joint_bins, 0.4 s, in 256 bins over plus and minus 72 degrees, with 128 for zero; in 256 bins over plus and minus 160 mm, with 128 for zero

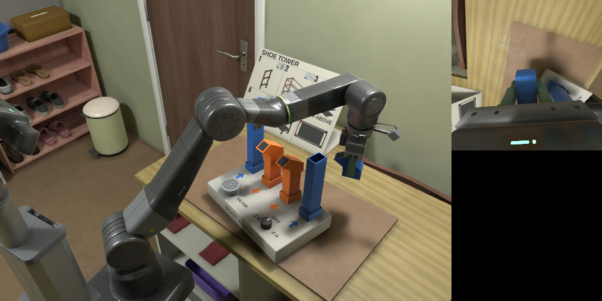R joints 38 48 37 0 95 45, 538 -449 195, 0 0 -100, -99 -14 0, 37. Torso joints 393. Base. Camera -361 -626 956, 65 44 -62, 53 -85 -5

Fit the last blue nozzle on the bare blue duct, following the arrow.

128 122 122 128 140 201 63 128 128 128 128
